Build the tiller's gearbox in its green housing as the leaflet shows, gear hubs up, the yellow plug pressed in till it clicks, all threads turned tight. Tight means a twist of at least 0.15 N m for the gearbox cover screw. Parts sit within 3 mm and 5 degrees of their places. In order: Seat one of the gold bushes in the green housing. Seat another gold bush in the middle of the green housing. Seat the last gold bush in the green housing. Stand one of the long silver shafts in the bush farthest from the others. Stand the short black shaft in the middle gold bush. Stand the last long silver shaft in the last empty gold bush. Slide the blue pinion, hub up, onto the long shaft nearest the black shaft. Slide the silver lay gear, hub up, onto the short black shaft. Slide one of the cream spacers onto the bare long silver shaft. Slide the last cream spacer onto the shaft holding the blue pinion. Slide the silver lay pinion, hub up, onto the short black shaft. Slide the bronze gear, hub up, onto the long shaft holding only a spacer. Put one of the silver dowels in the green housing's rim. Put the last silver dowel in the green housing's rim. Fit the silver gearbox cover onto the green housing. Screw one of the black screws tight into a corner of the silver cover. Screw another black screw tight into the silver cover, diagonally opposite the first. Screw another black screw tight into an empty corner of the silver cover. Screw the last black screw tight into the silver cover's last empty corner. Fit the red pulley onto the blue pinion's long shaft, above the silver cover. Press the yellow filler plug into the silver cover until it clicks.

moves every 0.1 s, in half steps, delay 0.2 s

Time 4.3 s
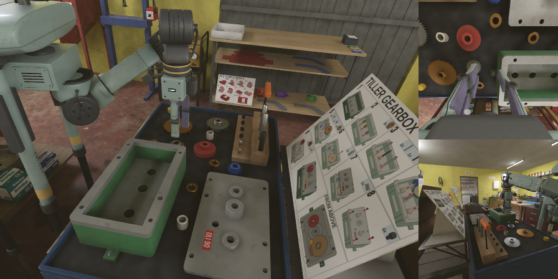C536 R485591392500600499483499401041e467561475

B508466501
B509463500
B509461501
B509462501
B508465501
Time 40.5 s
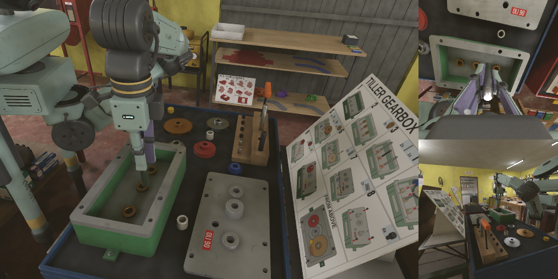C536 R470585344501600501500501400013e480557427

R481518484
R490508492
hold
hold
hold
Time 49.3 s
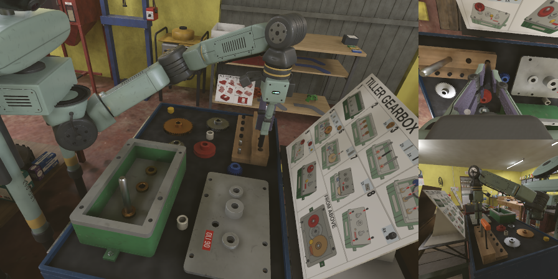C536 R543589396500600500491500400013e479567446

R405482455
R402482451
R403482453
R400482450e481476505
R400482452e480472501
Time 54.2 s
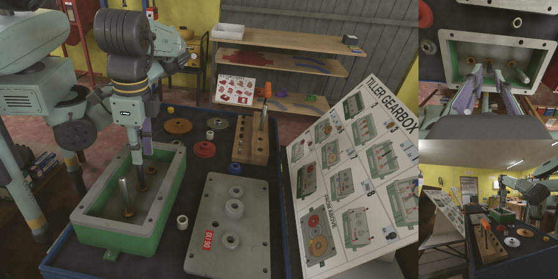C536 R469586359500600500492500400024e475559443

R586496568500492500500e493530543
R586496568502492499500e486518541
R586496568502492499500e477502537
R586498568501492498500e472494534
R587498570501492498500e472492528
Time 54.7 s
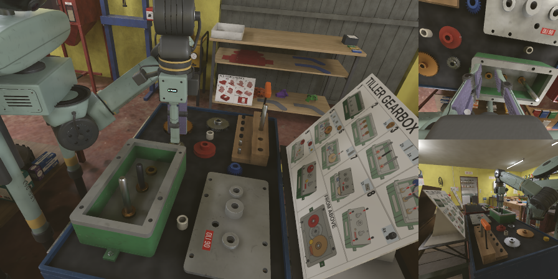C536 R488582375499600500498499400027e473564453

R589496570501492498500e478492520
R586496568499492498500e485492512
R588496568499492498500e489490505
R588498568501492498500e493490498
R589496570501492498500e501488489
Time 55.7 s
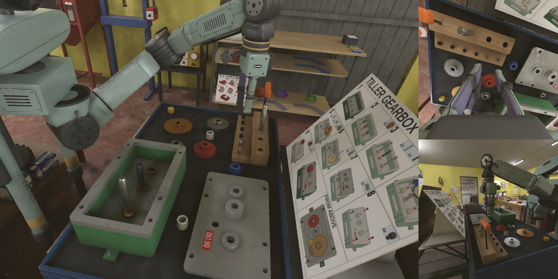C536 R533580411499600499513500401027e468560456

R551498536501496498500e515494471
R536498526e510496477
R520498513
R510498506
R504500499501498498500
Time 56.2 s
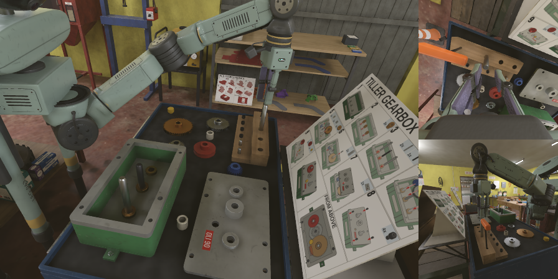C536 R549579423499600499517500401027e473559448

hold
R500500500
hold
hold
hold
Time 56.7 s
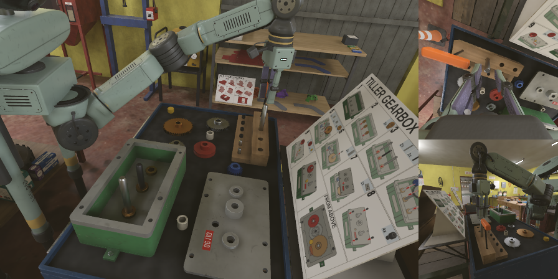C536 R550579423500600500518500402027e473559448

R498520501
R499542502
R499556504
R501558502
R500560500
R500558500
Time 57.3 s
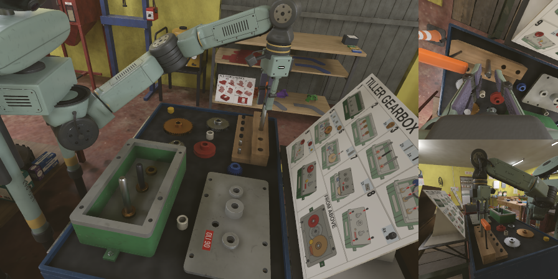C536 R549586424500600500518500402027e472562452

R500546500
R500532500
R500516500
hold
hold
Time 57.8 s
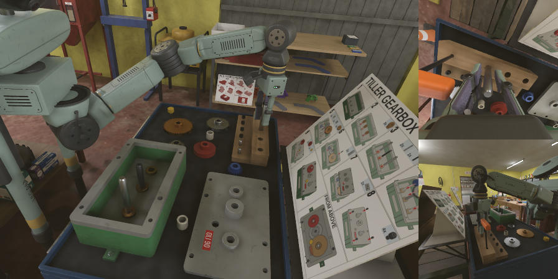C536 R549599424500600500518500402027e471568458

R499500498500502500473
hold
hold
hold
hold
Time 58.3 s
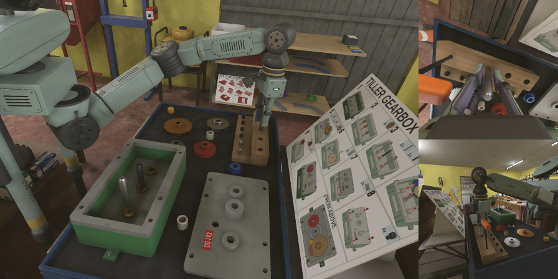C536 R549600424500600500517500402014e471568458

hold
hold
hold
R500488500
R500466500
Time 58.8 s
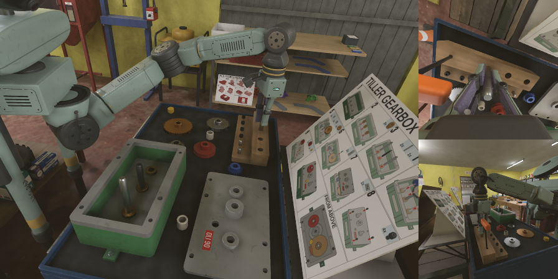C536 R549600424500600500517500402013e471568458

R498440501
R498418501
R485418491
R462428475
R435454459
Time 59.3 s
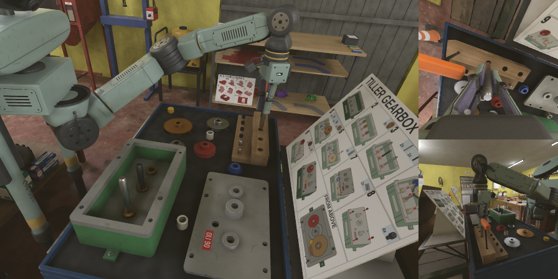C536 R548585423500600500517500402013e472562452

R418476447
R406490442e455478534
R403494439e458480528
R401494437e460480523
R403494439
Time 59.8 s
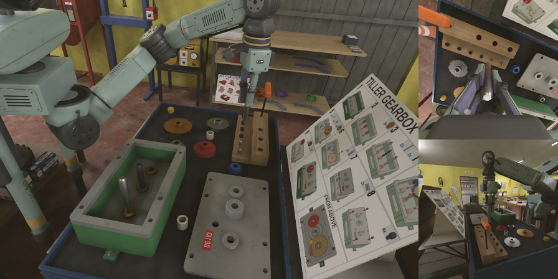C536 R530578411501600501517501402013e464556457

R403494437
R403494439e486496508
R401494437e493500506
R403494439e500500500
R403496437e504496493
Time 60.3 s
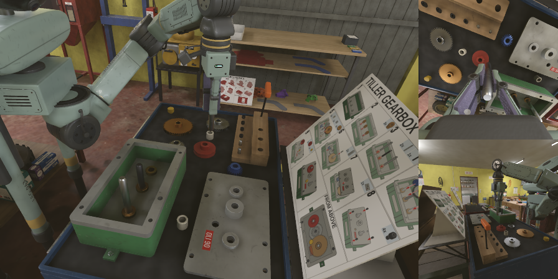C536 R505577395501600501517501402013e455552461

R405498438e510498489
R408512439e527512487
R418536447e537526490
R433556458e530524494
R450560468e534532495
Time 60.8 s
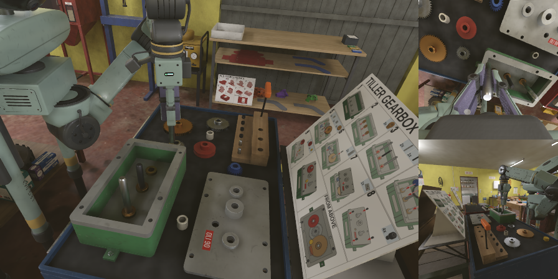C536 R480578380501600501517500402013e457552460

R465552476e536536495
R478538485e526528497
R488520493e508510500
R493508498
hold
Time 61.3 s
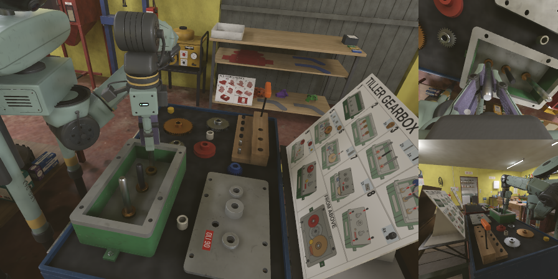C536 R470591373500600500517500402013e465559458

hold
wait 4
R499506498
R499516498
R500520500
R500518500
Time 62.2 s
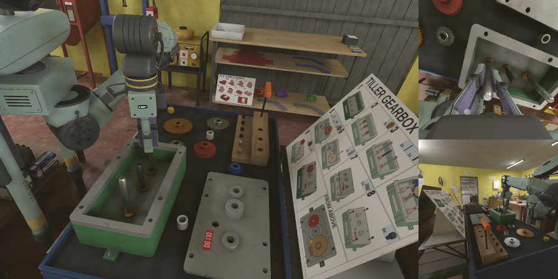C536 R469592373500600500517500402013e465559458

R500522500
R500528500
R500526500
R500518500
R500510500
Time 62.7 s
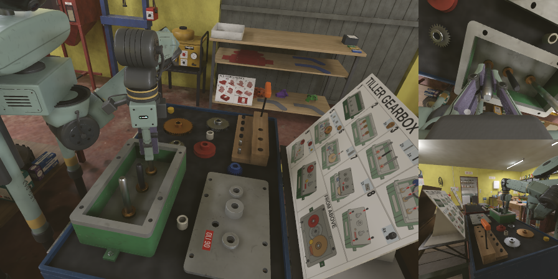C536 R469599373500600500517500402013e467563459

hold
hold
R500502500500500500511
hold
hold
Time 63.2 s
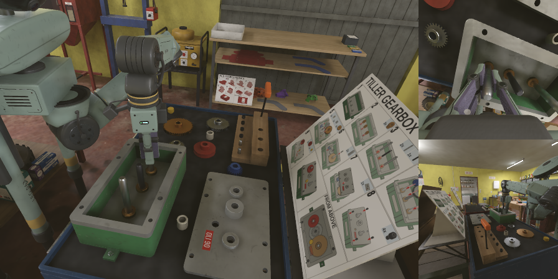C536 R469600373500600500517500402013e467563460

hold
hold
hold
R500488500
R500468500
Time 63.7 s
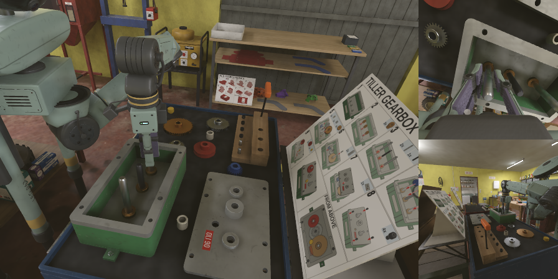C536 R469601373500600500517500402024e467563460

R500448500
R500434500
R502428499e488468485
R504426501e485466483
R519444503500502500500
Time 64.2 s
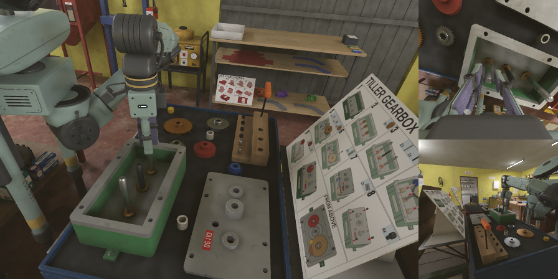C536 R470587373500600500517500402024e465558457

R548476508500508500500
R576510513500514500515
R589536516500516500500
R593550517500516500500
R595554514500516500500e530546503
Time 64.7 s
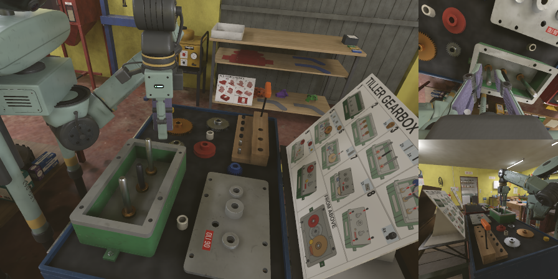C536 R483583375500600500509500400031e469561455

R597556516502518499500e516528504
R597554516501518498500e507514502
R593552517499518496500e511522501
R593552515499516496500
R587550515499516498500e516522492
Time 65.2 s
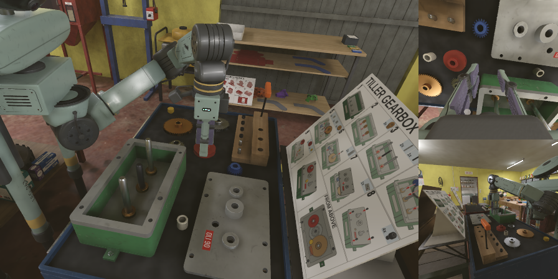C536 R505595379499600500496500400039e473568456

R573540512499512498500e504500493
R552528509499510498500e501496496
R537520507
R521512503501504498500
hold
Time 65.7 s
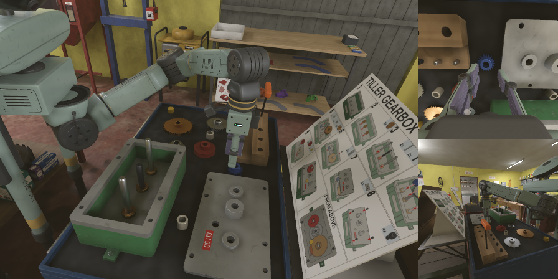C536 R524605382499600500484500401039e476572454

R502500499
hold
hold
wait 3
R499516502
R499530502
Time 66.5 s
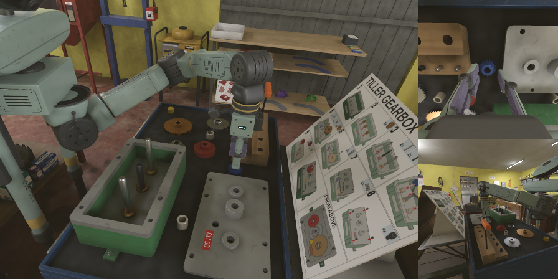C536 R526606382500600500483500401039e477573453

R501534502
R500526500
R500514500
hold
R500500500
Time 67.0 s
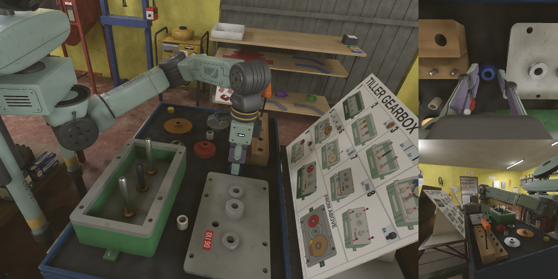C536 R526612383500600500483500401039e477575455

R500500500500500500461
hold
R500500500
hold
hold
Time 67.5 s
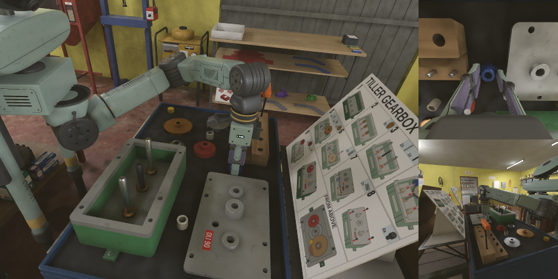C536 R526613383500600500483500401026e477576455

hold
R498496501
R496480499
R487460497
R463444493
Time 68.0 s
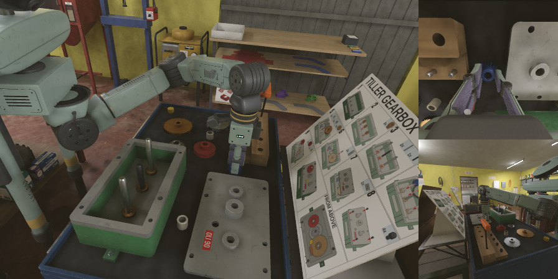C536 R525613383500600500483500401026e477576455

R437436488
R418436486
R412438486
R411442484
R411442484499500502500
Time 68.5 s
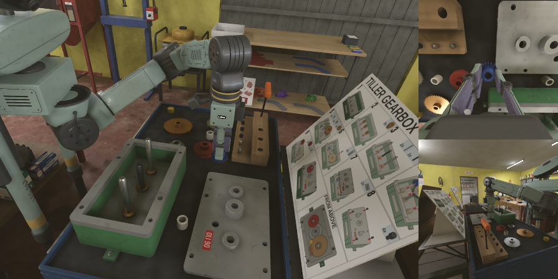C536 R511598380501600500483501401026e473568455

R411440484e471460501
R409440485
R407446483
R409456485
R420474486
